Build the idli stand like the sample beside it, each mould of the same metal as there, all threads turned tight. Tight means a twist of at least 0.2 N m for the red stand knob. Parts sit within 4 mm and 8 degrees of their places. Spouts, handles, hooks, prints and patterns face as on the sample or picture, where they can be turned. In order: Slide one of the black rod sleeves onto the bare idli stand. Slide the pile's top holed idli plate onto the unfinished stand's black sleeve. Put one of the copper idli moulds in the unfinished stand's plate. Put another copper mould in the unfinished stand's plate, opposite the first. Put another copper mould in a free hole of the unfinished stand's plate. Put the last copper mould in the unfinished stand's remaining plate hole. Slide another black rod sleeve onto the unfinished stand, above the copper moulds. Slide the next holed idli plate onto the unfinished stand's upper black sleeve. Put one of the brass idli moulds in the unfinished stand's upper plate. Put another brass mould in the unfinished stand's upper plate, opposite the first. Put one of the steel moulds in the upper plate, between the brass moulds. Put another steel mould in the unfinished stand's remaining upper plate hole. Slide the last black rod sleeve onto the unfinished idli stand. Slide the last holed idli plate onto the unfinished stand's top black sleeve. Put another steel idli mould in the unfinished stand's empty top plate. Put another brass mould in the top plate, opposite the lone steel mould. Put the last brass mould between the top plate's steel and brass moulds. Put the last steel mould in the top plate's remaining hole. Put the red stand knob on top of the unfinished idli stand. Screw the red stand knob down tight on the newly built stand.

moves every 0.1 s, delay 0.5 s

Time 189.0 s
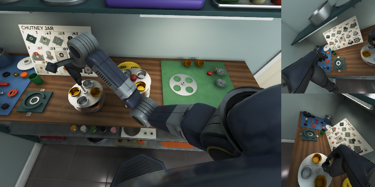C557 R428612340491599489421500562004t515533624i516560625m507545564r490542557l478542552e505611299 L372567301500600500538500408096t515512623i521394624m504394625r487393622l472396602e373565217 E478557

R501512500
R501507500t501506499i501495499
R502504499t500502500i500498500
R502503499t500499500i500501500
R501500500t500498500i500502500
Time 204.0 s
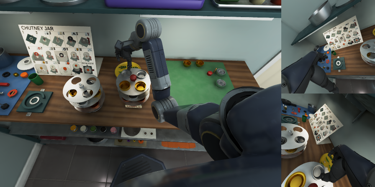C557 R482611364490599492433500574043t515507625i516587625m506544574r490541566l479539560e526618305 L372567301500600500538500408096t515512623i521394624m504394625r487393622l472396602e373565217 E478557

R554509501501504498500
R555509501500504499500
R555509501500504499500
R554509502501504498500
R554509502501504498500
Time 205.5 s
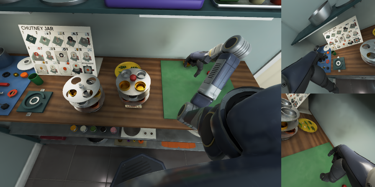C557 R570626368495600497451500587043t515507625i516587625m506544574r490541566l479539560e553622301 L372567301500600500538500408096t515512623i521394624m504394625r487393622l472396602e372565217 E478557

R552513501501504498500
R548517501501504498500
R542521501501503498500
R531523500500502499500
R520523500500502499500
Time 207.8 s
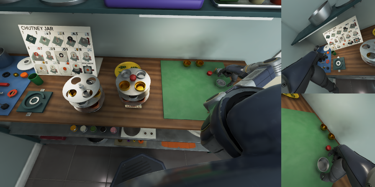C557 R626650370500600500464500593043t515507625i516587625m506544574r490541566l479539560e578611305 L372567301500600500538500408096t515512623i521394624m504394625r487393622l472396602e372565217 E478557

Rt500504500i500495500
R500501499i500495500
Rt500503500i499499500
Rt500502500i500497500
Rt500506499i500492499m500500498r500500498l500500498
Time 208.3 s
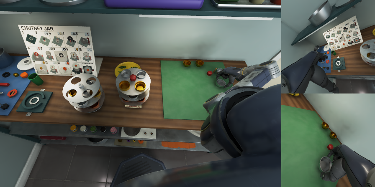C557 R626655370500600500464500593036t515512625i516582625m506544574r490541566l479539560e577611304 L372567301500600500538500408096t515512623i521394624m504394625r487393622l472396602e372565217 E478557

Rt501510499i501488499m500500497r500500497
R499498499m500500497l501500497
R497490499t500513499i501488499m500500497r500500497
R493482499500499500500m500500497r500500497l501501497
R481480499501497500500m500500497
R467483499500495500500t501512498m500500497r500500497l500500498
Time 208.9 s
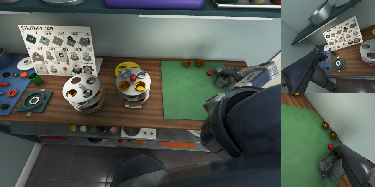C557 R626656371500600500464500593032t515514624i515578625m506544573r490541565l479539559e577612304 L372567301500600500538500408096t515512623i521394624m504394625r487393622l472396602e372565217 E478557

R456488500500494500500m500500497l500500498
R449491500500493500500
R445494500500492500500i501487498m500500497r500501498l500501498
R445494500500492501500
R445494500500492501500
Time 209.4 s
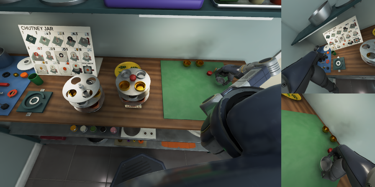C557 R620649370500600500461500592031t514515625i515578626m506544568r490541560l479540555e574613304 L372567301500600500538500408096t515512623i521394624m504394625r487393622l472396602e372565217 E478557

R446494501500492500500m500501499r500501499l500501499
R446495502499492500500
R446494503499492501500
R446494504500492501500r500501499
R446494505500492500500
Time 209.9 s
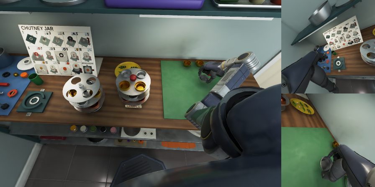C557 R592645371500600500449500586031t515514624i515577625m506544564r490541557l478541552e561622300 L372567301500600500538500408096t515512623i521394624m504394625r487393622l472396602e372565217 E478557

R446493505499492500500
R446493507499492500500
R447493509500492500500
R447494509500493500500
R447494510500493500500
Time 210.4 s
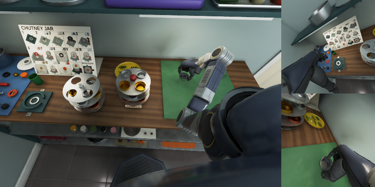C557 R561642373501600499436501577032t515514624i515577625m506545563r490543556l478542551e551626296 L372567301500600500538500408096t515512623i521394624m504394625r487393622l472396602e372565217 E478557

R447495511500492500500
R448495512500492500500
R448496512500493500500
R447497511500493500500
R447498509500493500500
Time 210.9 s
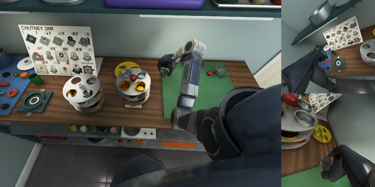C557 R532639377502600498426503567032t515514624i515577625m506545563r490543556l478542551e544625297 L372567301500600500538500408096t515512623i521394624m504394625r487393622l472396602e373565217 E478557

R446499506500494500500
R446499504501495501500
R447499500501495502500
R447498497501495502500t500512499i502488498
R447496494502496503500
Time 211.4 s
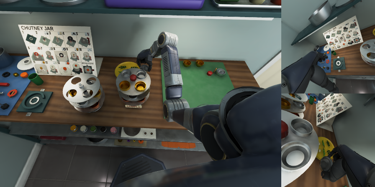C557 R502637384503600498417504556032t515514624i515577625m506545563r490543556l478542551e537620305 L372567301500600500538500408096t515512623i521394624m504394625r487393622l472396602e373565217 E478557

R448495492502498504500
R449493489502499504500
R449490487503499505500
R450488486503499506500
R451485486503500506500
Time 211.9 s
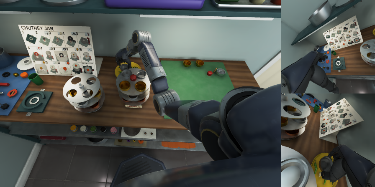C557 R472637385502600499412503547032t515514624i515577625m506545563r490543556l478542551e527614311 L372567301500600500538500408096t515512623i521394624m504394625r487393622l472396602e373565217 E478557

R452482486503500506500
R454478485503499506500
R457473483503497505500
R461469481502495503500
R471467474500491499500
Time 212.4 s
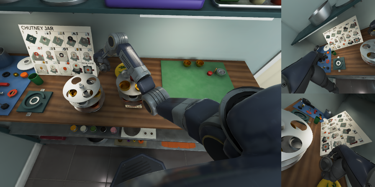C557 R443632379494600503411493545032t514514624i516577625m506545563r490543556l478542551e516609310 L372567301500600500538500408096t515512623i521394624m504394625r487393622l472396602e373565217 E478557

R481469467498488496500
R494477464498487494500
R503486465498487493500
R508495470498489494500
R508501476498491495500
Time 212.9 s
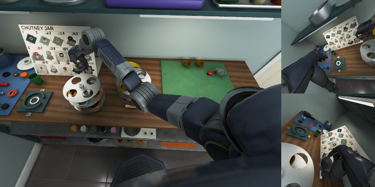C557 R419618370486599506409485539032t514514624i516577625m506545563r490543556l478542551e505602310 L372567301500600500538500408096t515512623i521394624m504394625r487393622l472396602e373565217 E478557

R506507484499494496500
R504509491499497498500
R503508496499499499500
R502505498t502513499
hold
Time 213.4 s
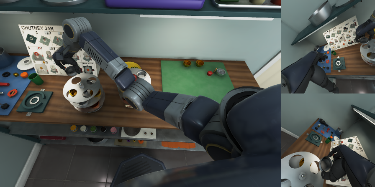C557 R418610352497600501402497518032t514514624i516577625m506545563r490543556l478542551e500597309 L373567301500600500538500408096t515512623i521394624m504394625r487393622l472396602e373565217 E478557

hold
hold
hold
R502500500
R503500500
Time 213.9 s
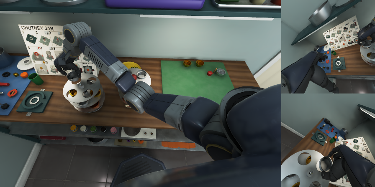C557 R419614349500600500401500514032t515514624i516577625m506545563r490543556l478542551e500599308 L372567301500600500538500408096t515512623i521394624m504394625r487393622l472396602e373565217 E478557

hold
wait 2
R501507499
R500515499
R500516499
R501511499t500509499i500491499
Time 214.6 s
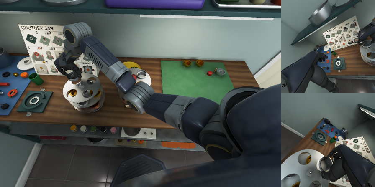C557 R419615349500600500401500514032t515514625i516577625m506545563r490543556l478542551e500599308 L372567301500600500538500408096t515512623i521394624m504394625r487393622l472396602e373565217 E478557

R502506499t500503500i500497500
R501502500t500499500i500501500
Rt500498500i500502500
Rt500497500i500503500
Rt500496500i500504500
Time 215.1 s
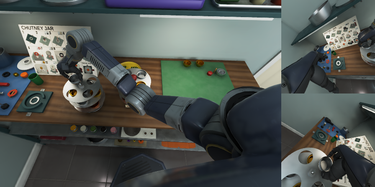C557 R419620349500600500401500514032t515514625i516577625m506545563r490543556l478542551e501601307 L372567301500600500538500408096t515512623i521394624m504394625r487393622l472396602e373565217 E478557

R502499499i500505500m500499505r500500503l500499501
Rm500500506r500499504l501498505
R502494499t500498500i500503500m500500506r500498507l500499504
R502485499i500502500m500500506r500499504l500499503
R503473500m500499505r499501503l500500502e492489503
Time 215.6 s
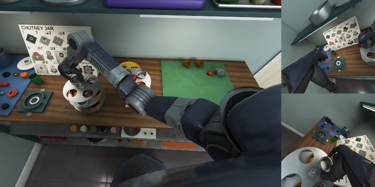C557 R419622349500600500401500514037t515511625i515580625m506545563r490543556l478542551e502602307 L372567301500600500538500408096t515512623i521394624m504394625r487393622l472396602e373565217 E478557

R507464501500501500500r500500502
R516460503500503500500r500500502l501500502
R528460506500506500500m500500501
R540467509500510500500r500499501l500500502
R549478512500512500500r500499501
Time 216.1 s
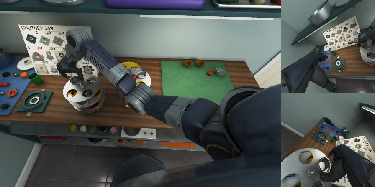C557 R419617349500600500401500514042t515507625i515586625m506544572r490541563l478540556e501601307 L372567301500600500538500408096t515512623i521394624m504394625r487393622l472396602e373565217 E478557

R554491514500513499500r500499501l500500501
R555500514500514499500
R555507514499514500500
R554511513499513500500
R554514513500513499500
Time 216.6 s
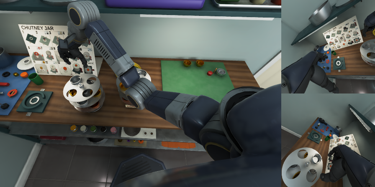C557 R432598352499600500403499526043t515507625i515586625m506543574r490541565l478540559e502597311 L373567301500600500538500408096t515512623i521394624m504394625r487393622l472396602e373565217 E478557

R553516514500513499500
R553517513500513499500
R552518513500513500500
R552518513500513500500
R552517513500513500500
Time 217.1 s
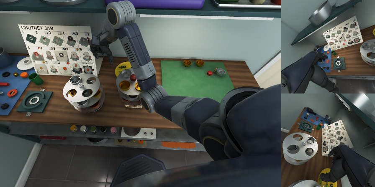C557 R461600360499600500413499549043t515507625i515586625m506544574r490540566l478540559e513607311 L372567301500600500538500408096t515512623i521394624m504394625r487393622l472396602e373565217 E478557

R552517513500513499500
R552517514500513499500
R552517515500513500500
R552517516500513500500
R551518517500513500500
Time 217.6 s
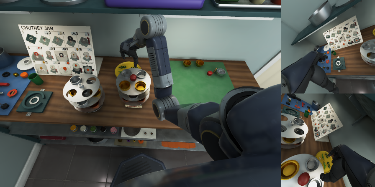C557 R489610368499600500428499569043t515507625i515586625m506544574r490540566l478540559e526617307 L372567301500600500538500408096t515512623i521394624m504394625r487393622l472396602e373565217 E478557

R550517518500513500500
R549517520500513500500
R548517522500513499500
R548517524500513499500
R547516525501513500500
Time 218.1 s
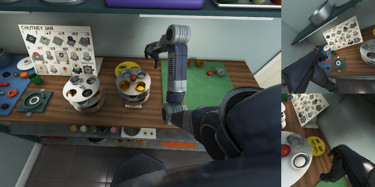C557 R517619376500600500447500585043t515507625i515586625m506544574r490540566l478540559e535622302 L372567301500600500538500408096t515512623i521394624m504394625r487393622l472396602e373565217 E478557

R547517526501514500500
R545517527501513500500
R545516528501513499500
R544516529501513499500
R542516528500513500500
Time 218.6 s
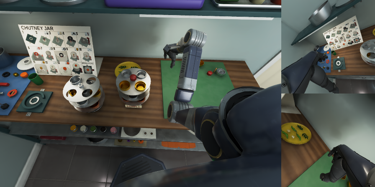C557 R543629388500600499469501595043t515507625i515586625m506544574r490540566l478540559e541622303 L372567301500600500538500408096t515512623i521394624m504394625r487393622l472396602e373565217 E478557

R539515526501512500500
R533514522501510499500
R526514517501508499500
R518513512501505500500
R510512507501503500500
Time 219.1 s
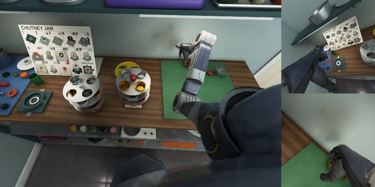C557 R567639404500600499493501600043t515507625i515586625m506544574r490540566l478540559e547617310 L372567301500600500538500408096t515512623i521394624m504394625r487393622l472396602e373565217 E478557

R505510503
R502506501
R501503500
hold
hold
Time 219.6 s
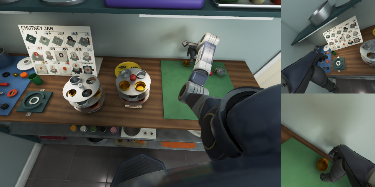C557 R582647414499600499508501600043t515507625i515586625m506544574r490540566l478540559e553609317 L372567301500600500538500408096t515512623i521394624m504394625r487393622l472396602e372565217 E478557

hold
hold
R499499499
R498499498
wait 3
R500508500
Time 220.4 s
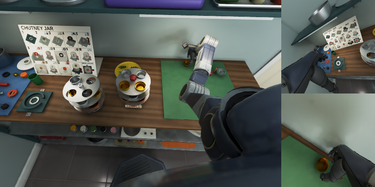C557 R583650415500600500509500600043t515507625i515586625m506544574r490540566l478540559e554609317 L372567301500600500538500408096t515512623i521394624m504394625r487393622l472396602e372565217 E478557

R500515500t500503500i500496500
R500515500500501500500i500495500
R500510500t500503500i500495500
Rt500503500i500495500
R500501499t500503500i500495500
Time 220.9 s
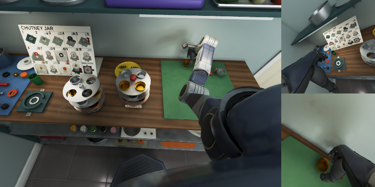C557 R582650415500600500509500600043t515507625i515586625m506544574r490540566l478540559e554609317 L372567301500600500538500408096t515512623i521394624m504394625r487393622l472396602e372565217 E478557

Rt500503500i500495500
Rt500501500i500498500
Rt501505499i501494499m500500499r500500499l501500499
Rt501510499i501490499m500500497r500500497l501500497
R500498499t501511499i501489499
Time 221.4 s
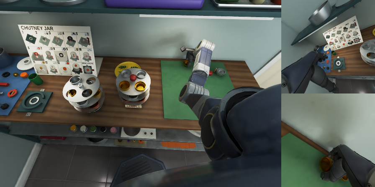C557 R582656415500600500510500600036t515511625i515579625m506544574r490540566l478540559e554610317 L372567301500600500538500408096t515512623i521394624m504394625r487393622l472396602e372565217 E478557

R499490498500499500500t500513499i501488498m500500497r500500497l500500497
R496481495500498500500t500513499i501488498m500500497r500500497
R488475488501495500500m500500497l500501498
R479474481502492500500m500500497r500500497l501501498
R471474475502489500500
R465476471502487500500m500500497r500501497l500501498
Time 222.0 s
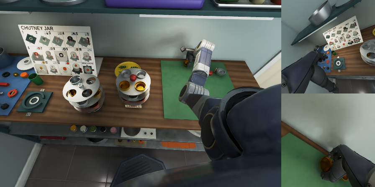C557 R582656415500600500510500600034t515512624i515577625m506544572r490540563l479540557e554610317 L372567301500600500538500408096t515512623i521394624m504394625r487393622l472396602e372565217 E478557

R462477469502485500500
R461477468502485501500m500500497l500501498
R460477469502484501500m500501498r499501499
R460477470502484501500
R459477471502483502500
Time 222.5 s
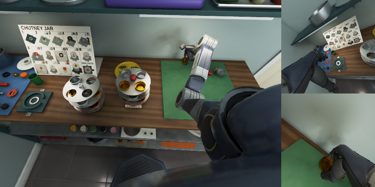C557 R573644408500600503498497600033t515512624i515576625m506544567r490540559l479541553e550615312 L372567301500600500538500408096t515512623i521394624m504394625r487393622l472396602e372565217 E478557

R459476473502482502500m500501499r500501499
R458476475501482501500
R457476477501482501500
R457476480501481502500
R457476482501481502500e489493510
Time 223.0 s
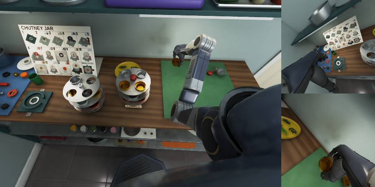C557 R552631392499600507471493595034t515512624i515576625m506544564r490541557l479542551e545623302 L372567301500600500538500408096t515512623i521394624m504394625r487393622l472396602e373565217 E478557

R457478483500481501500
R456480484500481501500
R454483484500481501500
R453487482500482501500
R452492480500483501500
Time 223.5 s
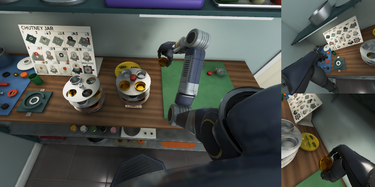C557 R529618379494599509441489580034t515512624i515576625m506545563r490542556l479542551e541623301 L372567301500600500538500408096t515512623i521394624m504394625r487393622l472396602e373565217 E478557

R452495479500483501500
R452497477500483500500
R453499475500484500500
R453501474500485501500
R454502473500486500500
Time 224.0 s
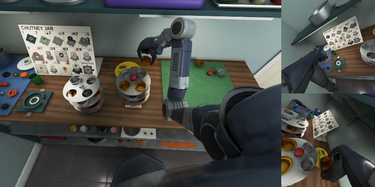C557 R503609370490599507417488554034t515512624i515576625m506545563r490542556l479542551e535619306 L372567301500600500538500408096t515512623i521394624m504394625r487393622l472396602e373565217 E478557

R455502472500486500500
R456503471499485499500
R456502470500485498500
R457501469500485497500
R461501470500486496500
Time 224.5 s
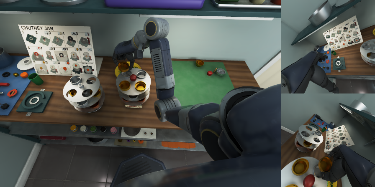C557 R477608357488599504404488526034t515512624i515576625m506545563r490542556l479542551e527618306 L372567301500600500538500408096t515512623i521394624m504394625r487393622l472396602e373565217 E478557

R466500472500487496500
R474501477501489496500
R481503482501491496500
R489507489500495498500
R495509494500497499500
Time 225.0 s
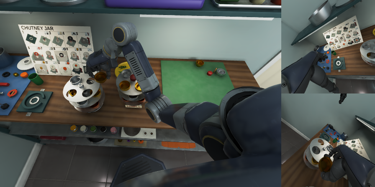C557 R452609341492600500400492499034t515512624i515576625m506545563r490542556l479542551e518615305 L372567301500600500538500408096t515512623i521394624m504394625r487393622l472396602e373565217 E478557

R500509497
R501505498
R501502499
hold
hold
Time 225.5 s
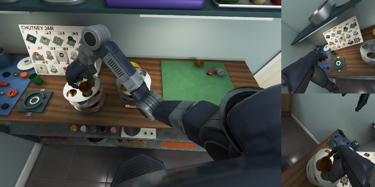C557 R438611330500600500402500480034t515512624i515576625m506545563r490542556l479542551e511610305 L372567301500600500538500408096t515512623i521394624m504394625r487393622l472396602e373565217 E478557

R502499500
hold
hold
R503499500
hold
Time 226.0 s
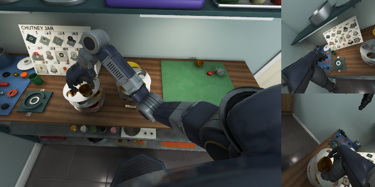C557 R437614329500600500402500479034t515512624i515576625m506545563r490542556l479542551e511611304 L372567301500600500538500408096t515512623i521394624m504394625r487393622l472396602e373565217 E478557

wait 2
R500505499
R499510499
R499513499
R500512500
R501509500
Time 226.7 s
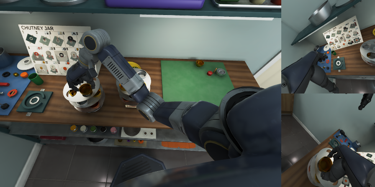C557 R438614330500600500402500479034t515512624i515576625m506545563r490542556l479542551e511611305 L372567301500600500538500408096t515512623i521394624m504394625r487393622l472396602e373565217 E478557

R502506499t500510499i500491499
R502503499t500503500i500497500
Rt500499500i500501500
R501500500t500498500i501502500
Rt500497500i500503500
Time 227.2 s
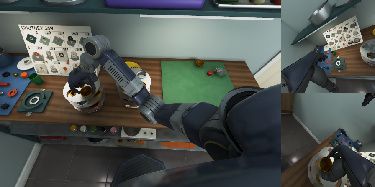C557 R437620330500600500402500479034t515512624i515576625m506545563r490542556l479542551e512613303 L372567301500600500538500408096t515512623i521394624m504394625r487393622l472396602e373565217 E478557

Rt500496500i500504500
Rt500497500i500505500m500499505r500500503l500498504
R502497499t500499500i500505500m500498507r500499504l500499503
R502490499i500504500m500498507r500498507l501498506
R501480499m500500506l500499504
